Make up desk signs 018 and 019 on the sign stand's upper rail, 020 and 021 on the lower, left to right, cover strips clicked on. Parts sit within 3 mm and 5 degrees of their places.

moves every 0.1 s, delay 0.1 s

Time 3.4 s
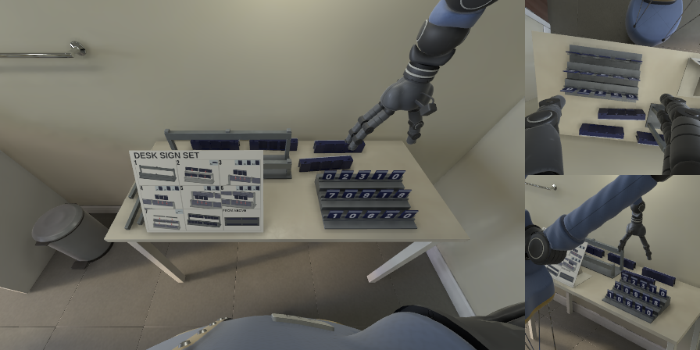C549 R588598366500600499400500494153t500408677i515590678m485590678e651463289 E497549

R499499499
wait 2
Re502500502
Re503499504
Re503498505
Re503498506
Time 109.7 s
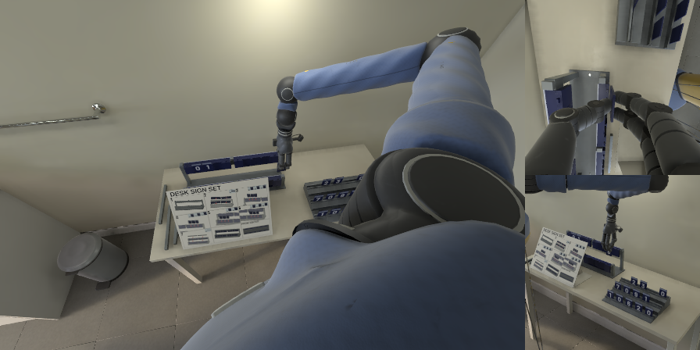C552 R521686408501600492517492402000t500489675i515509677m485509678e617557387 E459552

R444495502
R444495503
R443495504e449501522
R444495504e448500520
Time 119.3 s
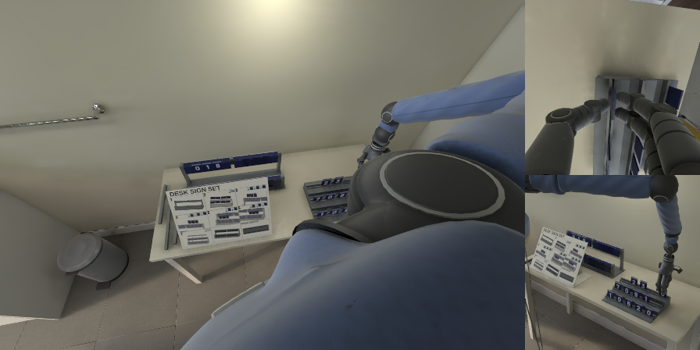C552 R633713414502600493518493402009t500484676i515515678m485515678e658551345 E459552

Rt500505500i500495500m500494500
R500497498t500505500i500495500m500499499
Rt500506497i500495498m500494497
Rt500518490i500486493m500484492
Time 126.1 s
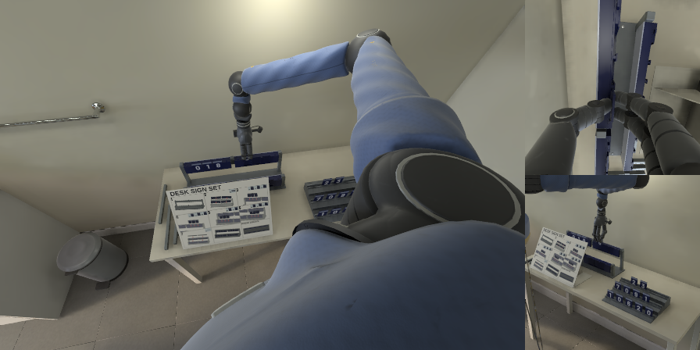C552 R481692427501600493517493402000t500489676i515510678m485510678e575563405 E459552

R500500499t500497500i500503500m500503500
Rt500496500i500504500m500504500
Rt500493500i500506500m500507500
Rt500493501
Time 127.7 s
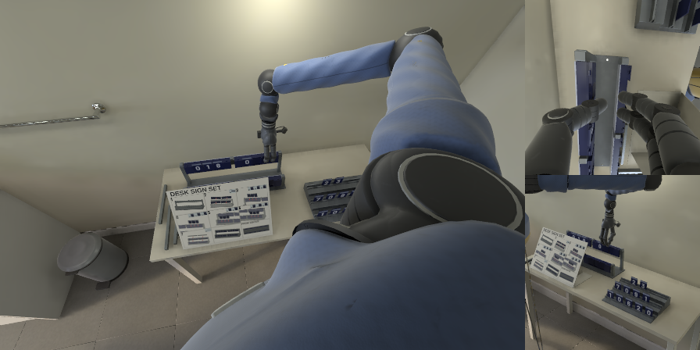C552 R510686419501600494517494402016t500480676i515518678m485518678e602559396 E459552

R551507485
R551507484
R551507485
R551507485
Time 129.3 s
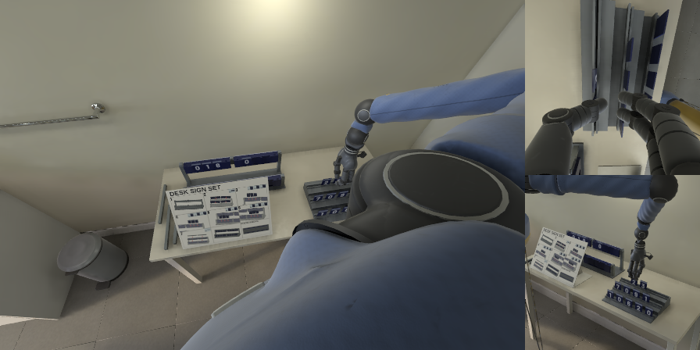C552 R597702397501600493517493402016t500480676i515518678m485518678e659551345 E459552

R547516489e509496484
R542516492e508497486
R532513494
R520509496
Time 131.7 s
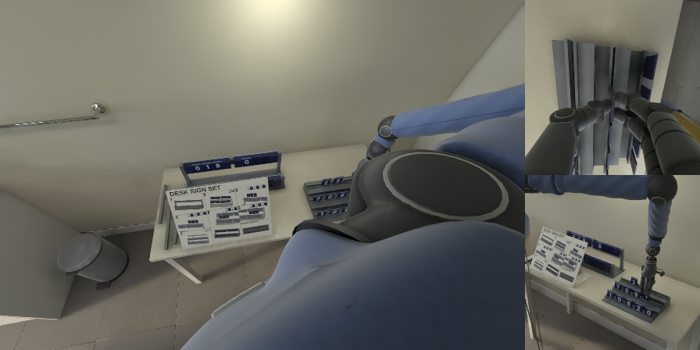C552 R620714392501600493517493402000t500489675i515509677m485509678e663550337 E459552

R495469504
R483466511
R470467517e495505510
R458472517e492508517
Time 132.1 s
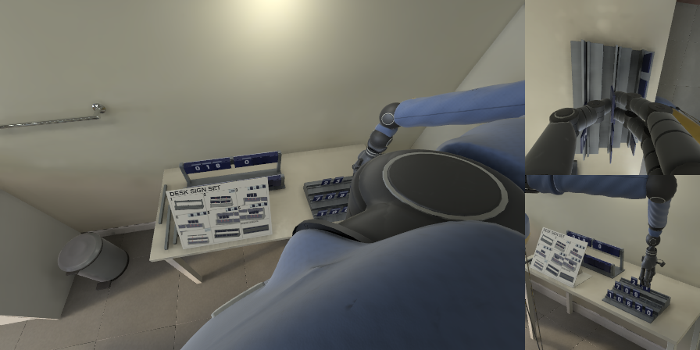C552 R615701396501600494518494402000t500489675i515509677m485509678e665547333 E459552

R450477514e487509525
R446481511
R445484510
R445488510
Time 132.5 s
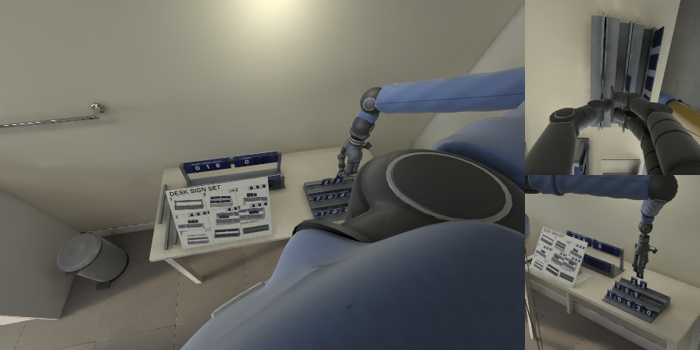C552 R595691402501600494518493402000t500489675i515509677m485509678e661550341 E459552

R445490510
R445491511499501500500
R446492510
R445493510
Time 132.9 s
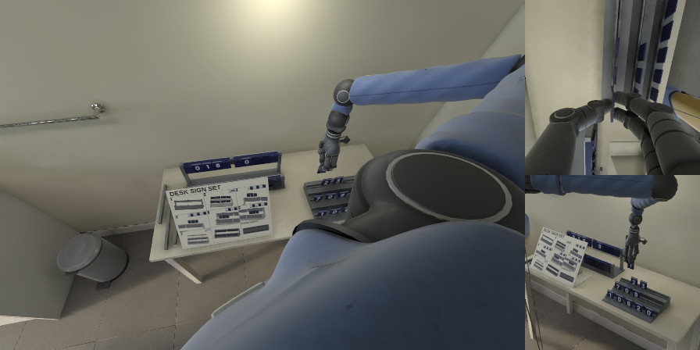C552 R571688407501600493517493402000t500489675i515509677m485509678e651553356 E459552

R445494510
R445494511
R446494511500500501500e464505535
R445493511e461502534
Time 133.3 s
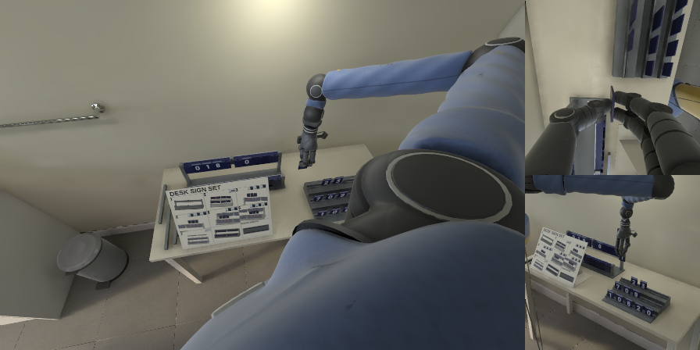C552 R548686412501600492517492402000t500489675i515509677m485509678e636557372 E459552

R445493512e458504533
R446495511e459506530
R446495511e457504529
R446494511e454506528
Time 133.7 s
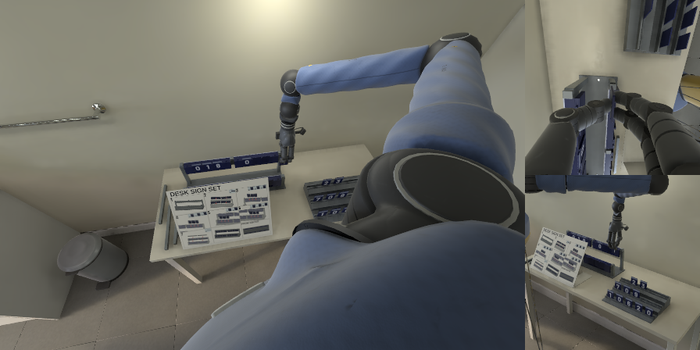C552 R525685417501600492517492402000t500489675i515509677m485509678e619559386 E459552

R446493512e455506525
R449495512e455503523
R453495513
R463495510
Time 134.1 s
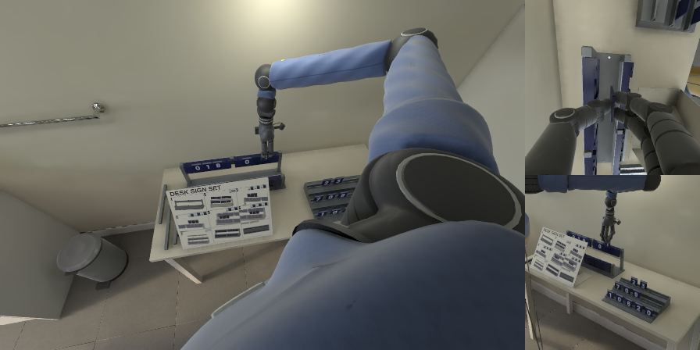C552 R502683423501600492517492402000t500489675i515509677m485509678e600560396 E459552

R476497506
R489498502
R497498499
hold
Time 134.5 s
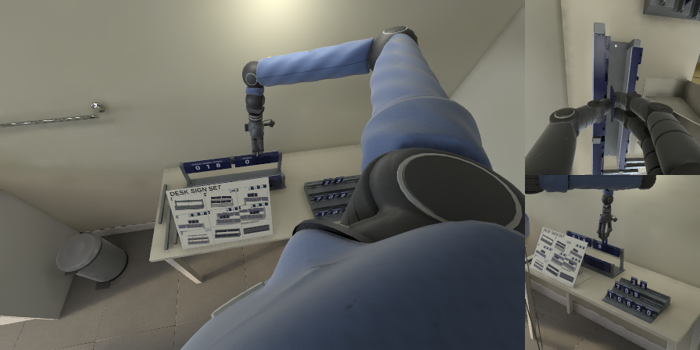C552 R494682426501600492517492402000t500489675i515509677m485509678e590560401 E459552

hold
R499499502
R499500505
R500501505501500501500
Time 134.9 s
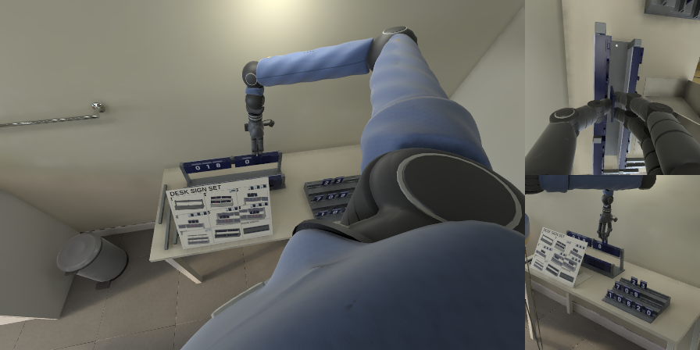C552 R493682427501600492517492402000t500489675i515509677m485509678e589561401 E459552

R501502504
R501502502
R500502500
R499501498
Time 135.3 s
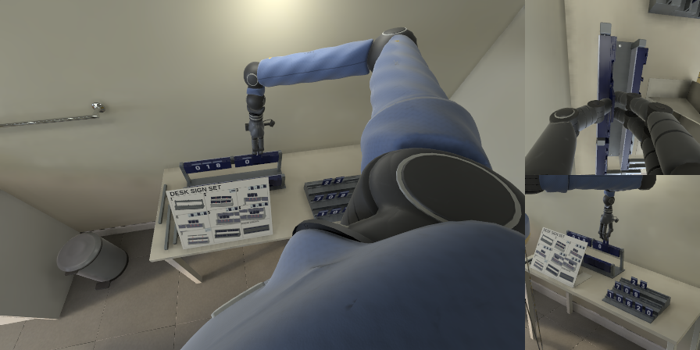C552 R494684429500600493517493402000t500489675i515509677m485509678e589561401 E459552

R499501498
R499502498
R500503499
hold
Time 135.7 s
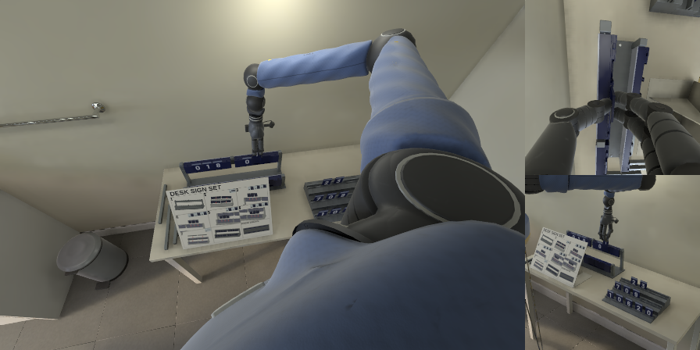C552 R494685429500600493517493402000t500489675i515509677m485509678e589562401 E459552

hold
R500498498
hold
hold
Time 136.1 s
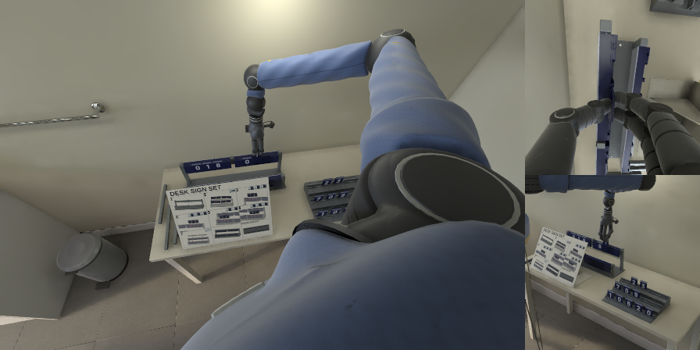C552 R494686429500600493517493402000t500489675i515509677m485509678e589562401 E459552

hold
R500505498
R500512498t500524487i500481491m500480490
R500515499t500508496i500493497m500493497
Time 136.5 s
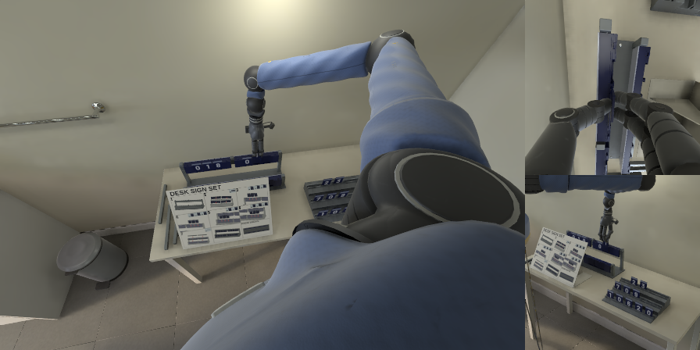C552 R494688429500600493517493402000t500489675i515509677m485509678e589562401 E459552

R500513499t500499500i500501500m500501500
R500507499t500498500i500502500m500502500
Rt500497500i500503500m500503500
Rt500496500i500504500m500504500
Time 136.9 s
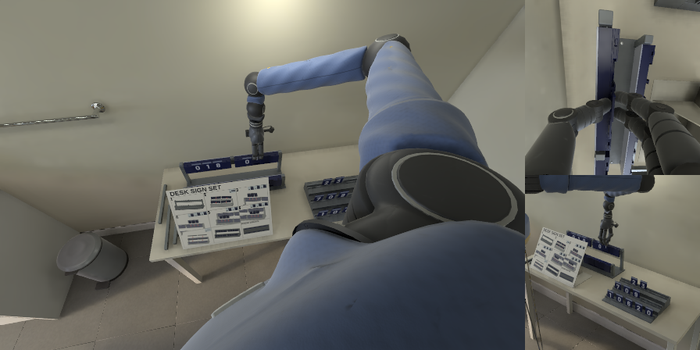C552 R494693429500600493517493402002t500487676i515512678m485511678e587565401 E459552

Rt500493500i500507500m500508500
Rm500506500
Rt500495501
R500497498t500497501
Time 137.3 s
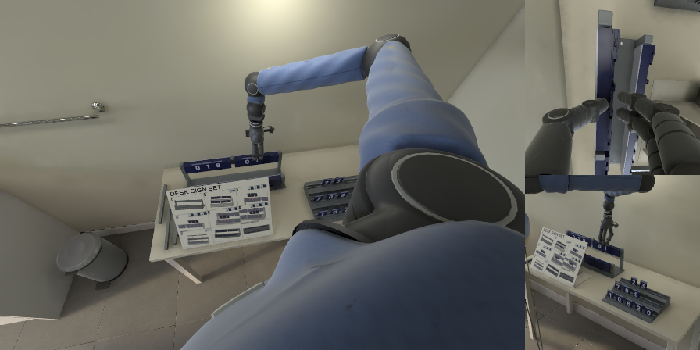C552 R494692429500600493517493402015t500481676i515518678m485518678e587565401 E459552

R500490498t500497501
R503482498t500499500
R513479494t500501500
R524481490
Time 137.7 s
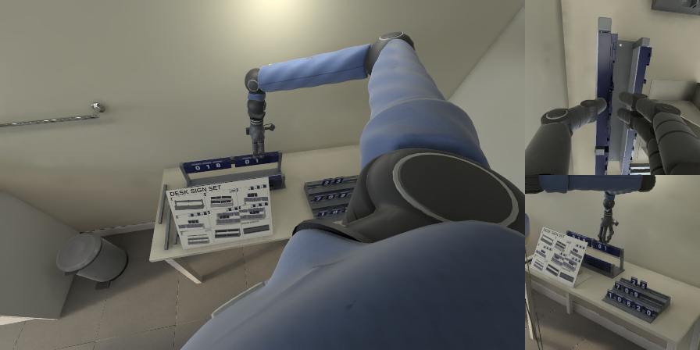C552 R495688429500600493517494402018t500478676i515519678m485518678e589564401 E459552

R537489485e532491487
R545496482
R548501481
R548505480
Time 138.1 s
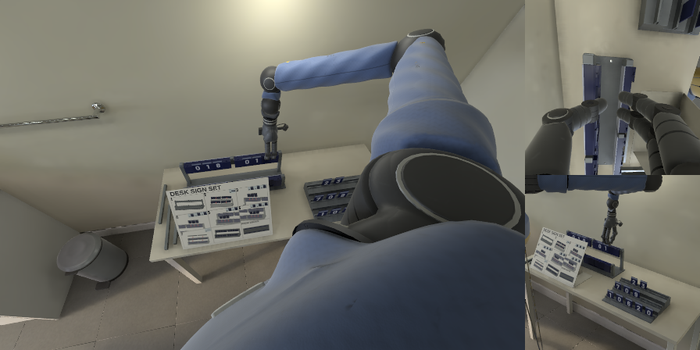C552 R511685423500600494517494402016t500480676i515519678m485518678e603560395 E459552

R547507480500500499500
R548508481
R548509481
R548509480
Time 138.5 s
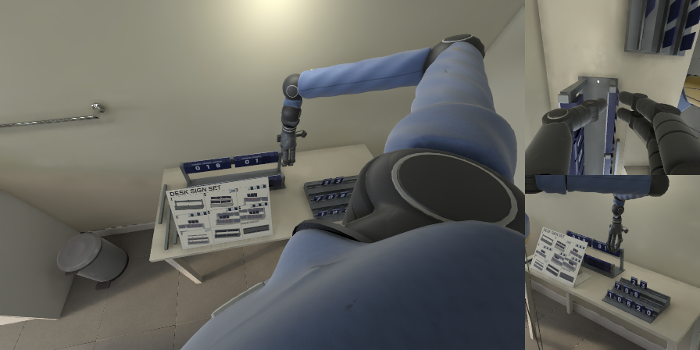C552 R532688415500600494517494402016t500480676i515519678m485518678e621560384 E459552

R547510480
R547509480
R548510481
R548510481
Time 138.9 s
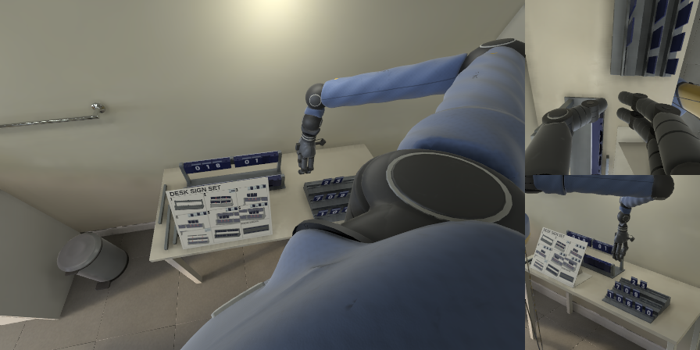C552 R552693407500600494517494402016t500480676i515519678m485518678e636558372 E459552

R547510481
R547511481500500499500
R548512481
R547513481
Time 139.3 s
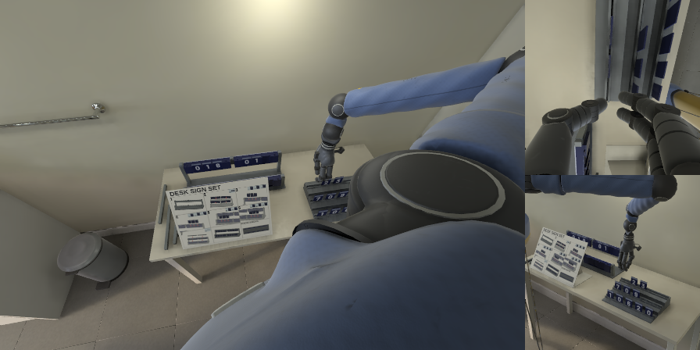C552 R572699400501600494517493402016t500480676i515519678m485518678e648554360 E459552

R547514482
R546515483e519495474
R543517485500500500500e516498477
R538517487e511498483
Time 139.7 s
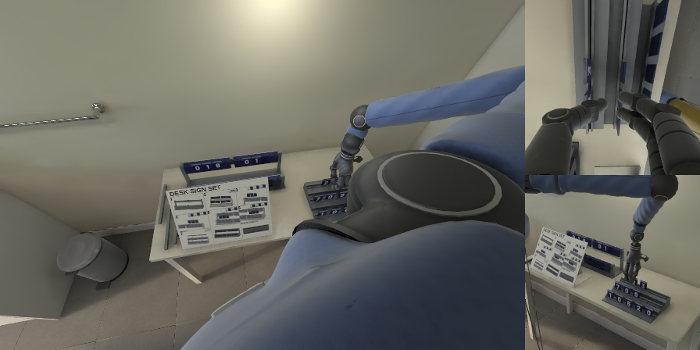C552 R593706393501600493517493402016t500480676i515519678m485518678e656550348 E459552

R529515490
R520510493
R509504497
hold
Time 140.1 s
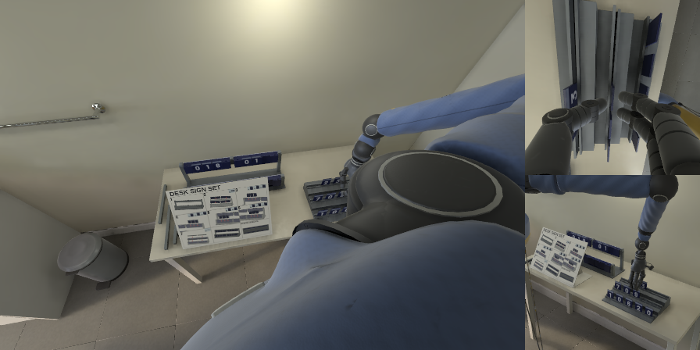C552 R604712389501600493518493402016t500480676i515519678m485518678e659549343 E459552

hold
hold
R499505499
R499513500t500504500i500497500m500496500
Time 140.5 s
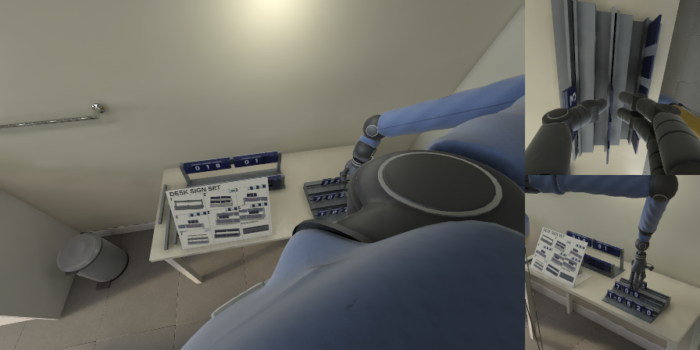C552 R604712390501600493518493402016t500480676i515519678m485518678e660549343 E459552

R499516500t500505500i500496500m500495500
R498513500
R500507498t500505500i500496500m500495500
R500501498t500505500i500496500m500495500
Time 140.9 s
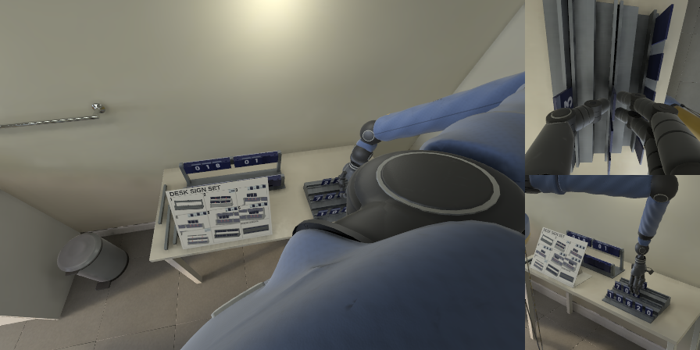C552 R604719390501600493518493402008t500484676i515515678m485514678e657551347 E459552

Ri500496500m500495500
Rt500505500i500496500m500495500
Rt500499500i500495500m500500499
Rt500506497i500496498m500494497
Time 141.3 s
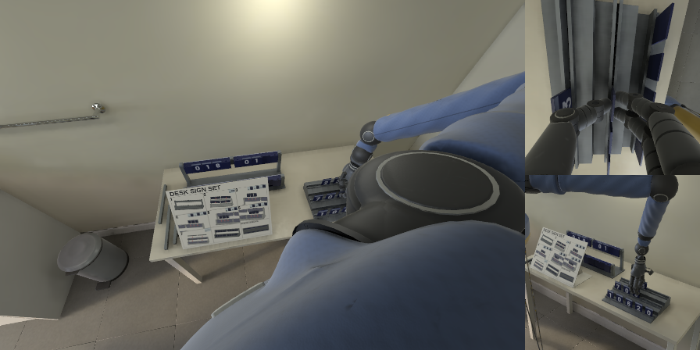C552 R604719390501600493518493402001t500488677i515512678m485511679e657551348 E459552

R500498499t500519490i500487494m500484493
R500492499t500531482i500479489m500476488
R500486499t500533480i500476488m500474487
R500483499i500476487
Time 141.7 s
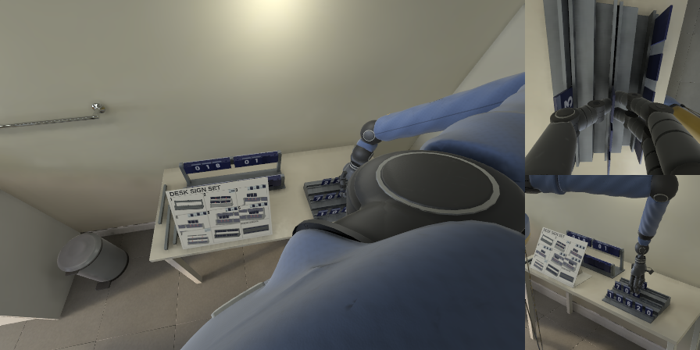C552 R604717390501600493518493402000t500490676i515510677m485510678e657550347 E459552

R500481499
R498475501e507498489
R495469504i500476488e507497488
R485465511e502501496
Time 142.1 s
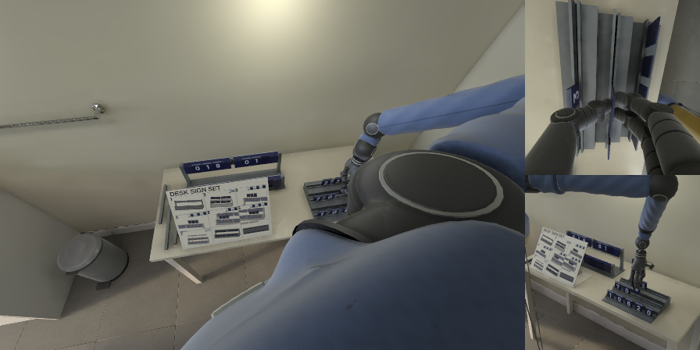C552 R603709391501600494518493402000t500490676i515510677m485510678e660549342 E459552

R474466517
R462469520
R454475518
R449481517
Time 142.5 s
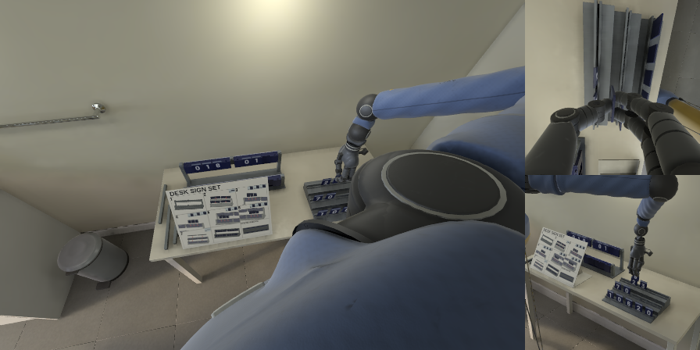C552 R591695398501600494517494402000t500490676i515510677m485509678e660549343 E459552

R448484517
R448487517499500500500
R448489517
R448491517
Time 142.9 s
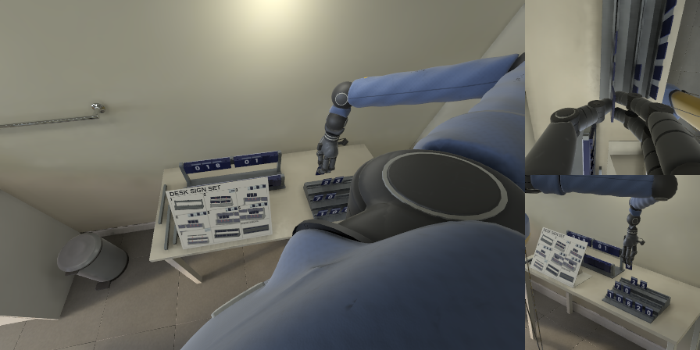C552 R569689406501600493517493402000t500490676i515510677m485509678e650553357 E459552

R448492517
R448492516
R447492517e462506536
R448493517
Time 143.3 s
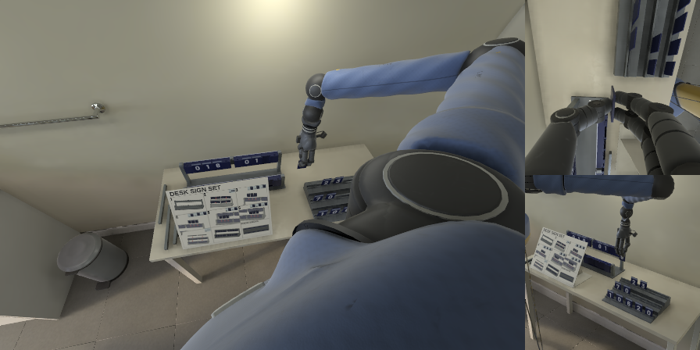C552 R547686413501600493517492402000t500490676i515510677m485509678e636558372 E459552

R447493519
R448494517500500500500
R449493517
R450493517
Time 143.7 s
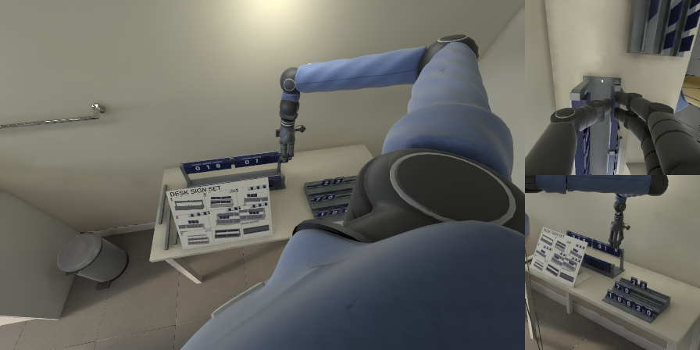C552 R525684421501600492517492402000t500490676i515510677m485509678e618560386 E459552

R455494515e461501522
R465495512
R477496507
R489497502
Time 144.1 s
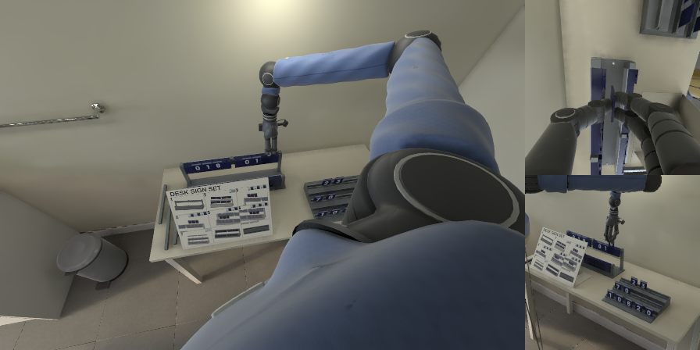C552 R508683428501600492517492402000t500490676i515510677m485509678e602561395 E459552

hold
hold
hold
R499499502501500501500
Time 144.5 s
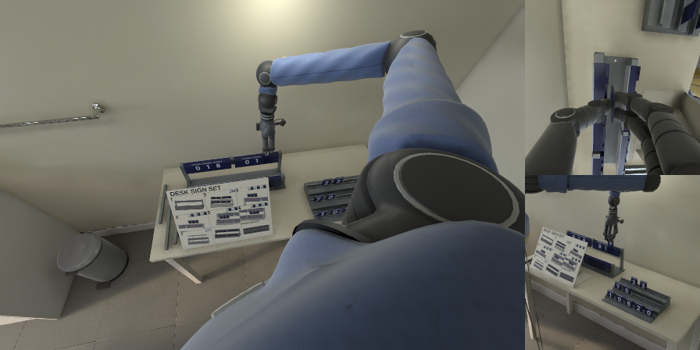C552 R506682428501600493517492402000t500490676i515510677m485509678e599561396 E459552

R499500505
R501501505501500501500
R501502504502499500500
R501502502
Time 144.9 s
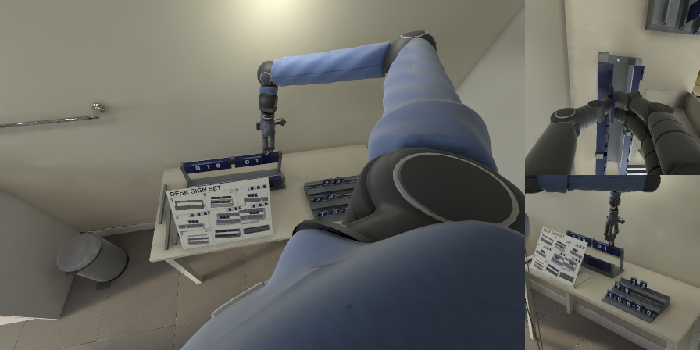C552 R507683431500600494518494402000t500490676i515510677m485509678e600562396 E459552

R500501499
R500501498
R499502499
R499502499
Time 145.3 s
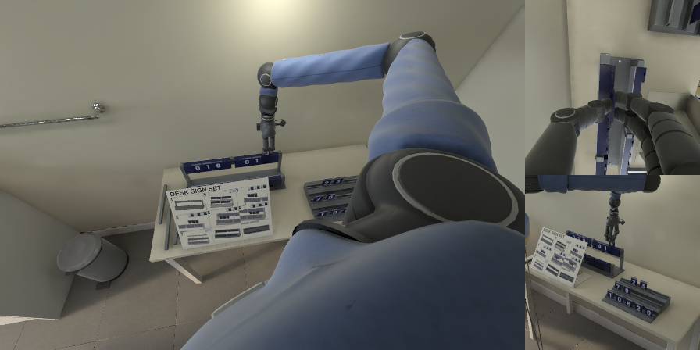C552 R507685431500600495518495402000t500490676i515510677m485509678e600562396 E459552

R500502499
R500501498
hold
hold
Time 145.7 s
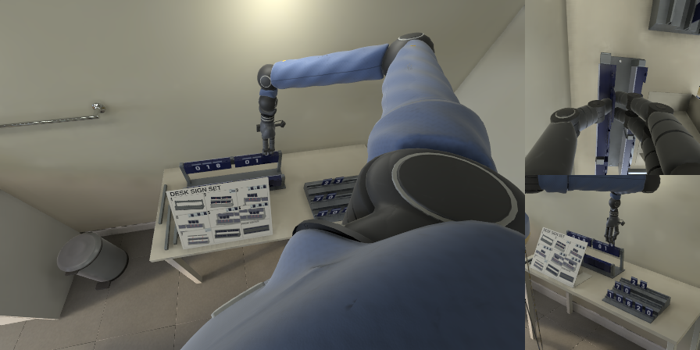C552 R506686431500600495518495402000t500490676i515510677m485510678e599563396 E459552

hold
hold
R500505499
R500512499t500524487i500481491m500480490
